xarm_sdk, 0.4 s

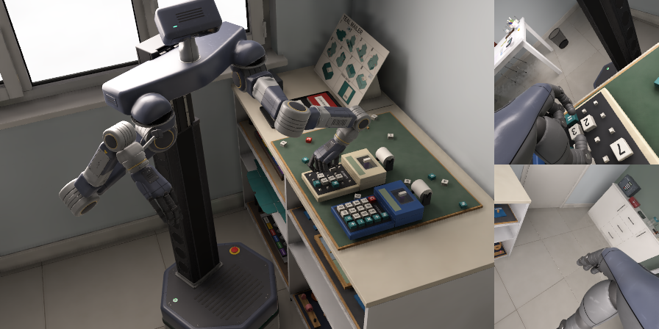R 276 -365 319, 1 0 -100, 100 1 1, 96, tips 15 -12 123, 21 106 124, 4 106 125, -13 107 122, -28 104 102. L 351 275 77, 0 0 -100, 51 86 0, 19, tips 18 -23 107, 17 -71 108, 7 -44 67, -10 -40 60, -22 -40 54. Base. Camera 1314 -1035 1406, -56 55 -62, 73 68 -7
right.set_servo_cartesian([275.9, -365.3, 319.3, 179.7, -0.1, 90.4])
right.set_gripper_position(850)
right.move_thumb(14.9, -12.0, 123.1)
right.move_index(21.1, 105.7, 124.2)
right.move_middle(3.9, 106.3, 125.3)
right.move_ring(-12.5, 106.7, 121.6)
right.move_little(-28.1, 104.4, 102.2)
left.set_servo_cartesian([351.4, 275.3, 77.1, 179.9, 0.0, 149.6])
left.set_gripper_position(171)
left.move_thumb(17.6, -23.2, 107.0)
left.move_index(17.4, -70.8, 108.4)
left.move_middle(6.7, -44.1, 67.2)
left.move_ring(-10.2, -40.3, 60.1)
left.move_little(-21.6, -39.8, 53.7)
base.move(0.0, 0.0, 0.0)

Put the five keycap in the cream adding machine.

right.set_servo_cartesian([276.0, -365.1, 319.5, 179.7, -0.1, 90.4])
left.set_servo_cartesian([379.1, 303.4, 127.3, 179.9, 0.0, 149.6])
left.set_gripper_position(174)
left.move_thumb(17.4, -22.8, 106.9)
left.move_index(17.3, -71.7, 108.3)
left.move_middle(5.7, -43.8, 73.7)
left.move_ring(-10.2, -40.1, 63.6)
left.move_little(-21.6, -39.7, 56.6)
base.move(0.0, -0.1, 0.0)
